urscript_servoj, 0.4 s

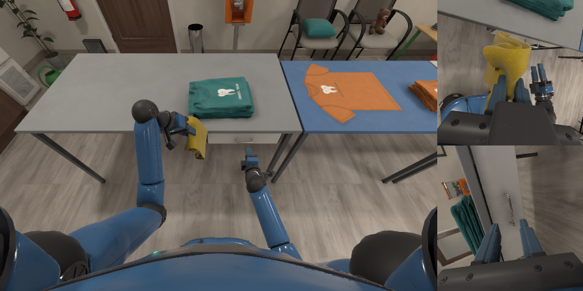R joints -13 -10 97 -31 -24 -56, 565 -149 745, 91 0 -41, -41 0 -91, 34. L joints 0 18 118 30 -112 17, 547 114 939, 32 -46 -83, -8 -88 46, 17. Torso joints 591. Base. Head 0 56. Camera 101 0 1505, 56 0 -83, 0 -100 0
servoj([-0.2345, -0.1736, 1.6873, -0.5417, -0.4275, -0.9711]) # right
rq_move(164) # right
servoj([0.0040, 0.3198, 2.0521, 0.5226, -1.9578, 0.2976]) # left
rq_move(208) # left
set_torso([0.591])
set_base([0.000, 0.000, 0.0000])
set_head([0.0004, 0.9769])

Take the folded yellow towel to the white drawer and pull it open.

servoj([-0.2324, -0.0803, 1.4403, -1.0819, -0.2510, -0.4263]) # right
rq_move(175) # right
servoj([0.0374, 0.3249, 2.0439, 0.5396, -1.9653, 0.2742]) # left
rq_move(228) # left
set_head([-0.0015, 0.9782])
